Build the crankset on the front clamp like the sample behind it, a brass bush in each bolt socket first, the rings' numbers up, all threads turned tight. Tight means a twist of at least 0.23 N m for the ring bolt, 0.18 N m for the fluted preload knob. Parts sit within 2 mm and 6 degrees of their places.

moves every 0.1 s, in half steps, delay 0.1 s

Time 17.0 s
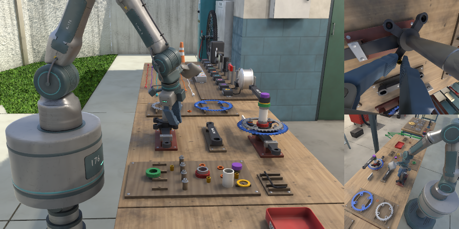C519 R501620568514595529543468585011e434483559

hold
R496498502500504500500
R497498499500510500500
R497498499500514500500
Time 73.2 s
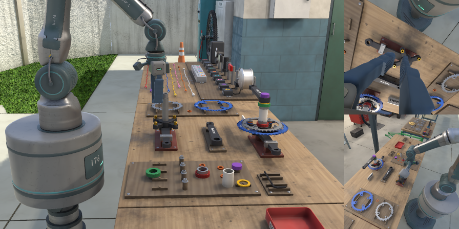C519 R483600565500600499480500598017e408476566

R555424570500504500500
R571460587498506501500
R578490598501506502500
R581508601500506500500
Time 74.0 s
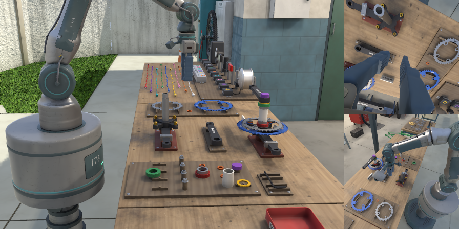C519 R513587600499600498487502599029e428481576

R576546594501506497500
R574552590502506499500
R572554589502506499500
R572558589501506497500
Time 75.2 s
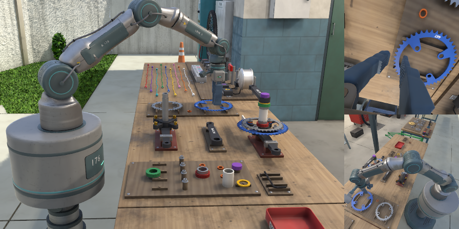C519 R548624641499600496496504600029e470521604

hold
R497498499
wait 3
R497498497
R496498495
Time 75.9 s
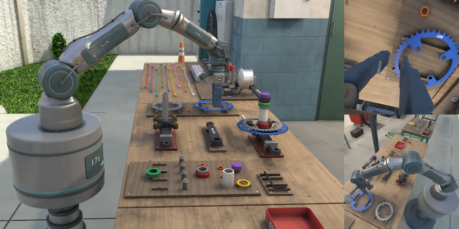C519 R548627641500600497496503600029e470521605

hold
hold
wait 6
R497506499500500500497
R498516496
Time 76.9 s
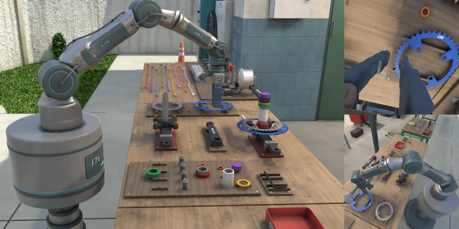C519 R548627641500600497496503600029e470521604

R498524496
R499526498
R499520498
R499512498
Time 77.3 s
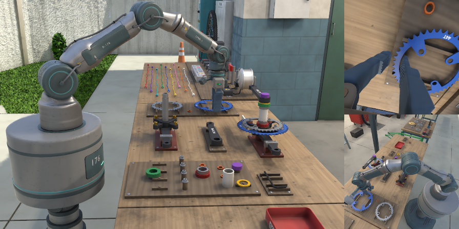C519 R548633641499600497496503600026e472523605

R497504499
hold
R497496499
R497496499500500500481
hold
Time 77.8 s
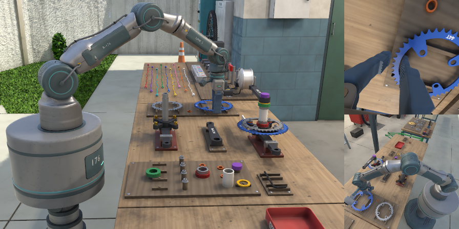C519 R548634641499600497496503600026e472524605

hold
hold
hold
hold
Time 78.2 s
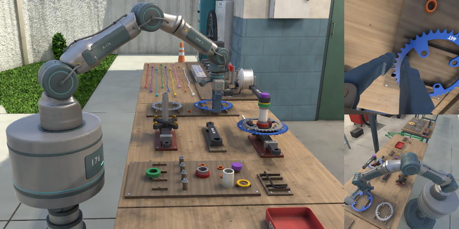C519 R548634641499600497496503600016e472524605

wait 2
R498476496
R497456497
R497456499
R494470496
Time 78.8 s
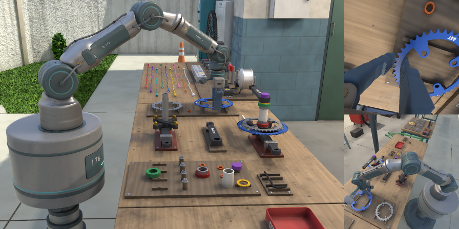C519 R548630640499600496496504600016e471522605

R485476480
R472472458
R453458429497500499500
R437448405496502500500
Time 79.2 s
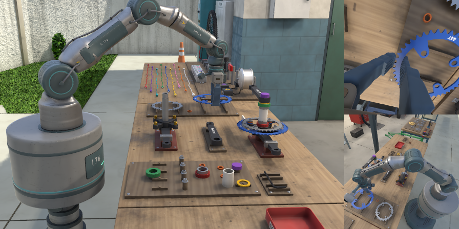C519 R546626638499600496496504600016e468516602

R428442396494500500500
R429442393
R430442395494500502500
R429442393494502502500
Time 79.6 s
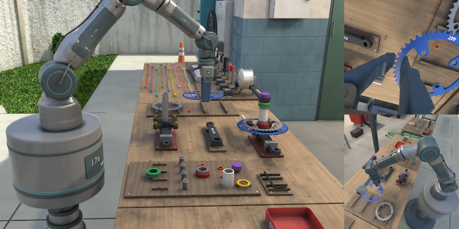C519 R532614616500600494496506600016e455499590

R429442393492502501500
R429442393492500501500
R429442393
R429442393494500502500
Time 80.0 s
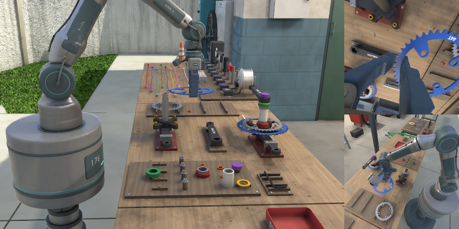C519 R517602594500599490497510599016e439486579

R429442393494500500500
R430446395492500501500
R429466393
R433498396494500502500
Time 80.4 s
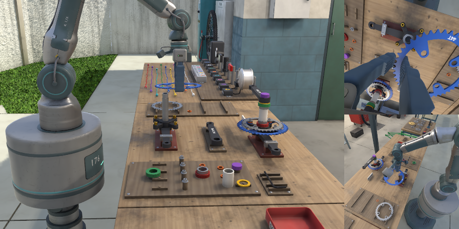C519 R504592575501599487496513599016e420478570

R451552423494500500500
R471594456
R489606483
R496590495
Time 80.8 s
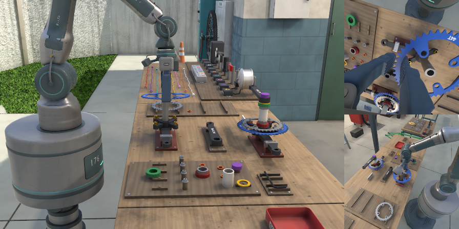C519 R491600556500599484496516599016e417477566

R498562501500500500500
R496538502
R496516502
hold
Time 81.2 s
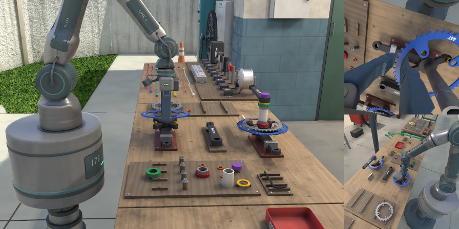C519 R491614556499599483496517598016e427480566

hold
hold
hold
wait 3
R500502500
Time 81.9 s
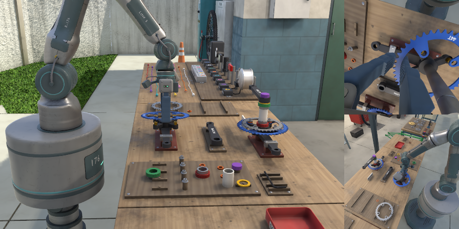C519 R491616556499599483496517599016e428481566

R500506500502500499500
R498506501
R498504501
R498502501
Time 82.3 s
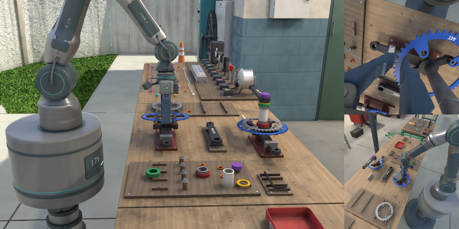C519 R491617556500599484496516599016e429481566

hold
R497500497
hold
R498500496
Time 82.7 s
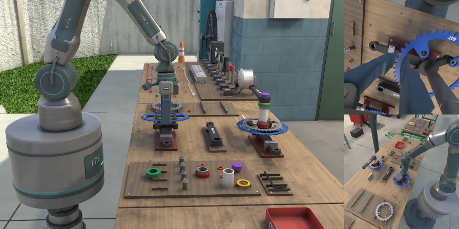C519 R491618556500599484496516599016e429481566

R500498496
R498498496
R497498497
R498500496
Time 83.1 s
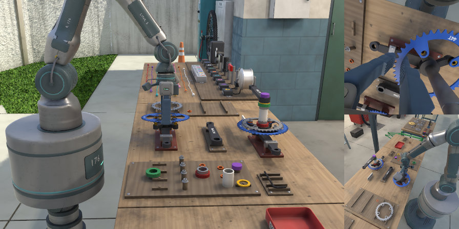C519 R491618556500599484496516599016e430481566

R498500496
R498502496502500499500
R498504496504500498500
R499508498504500500500
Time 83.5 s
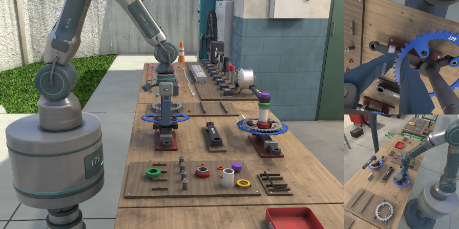C519 R491618556500599486496514599016e430481566

R499508498504500500500
R500506500504500500500
R498504501
R496502502502500499500
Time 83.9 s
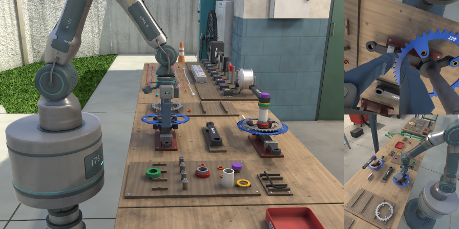C519 R491620556499599489495511599016e431482565

hold
R496498500
R495500498502500499500
R497500497
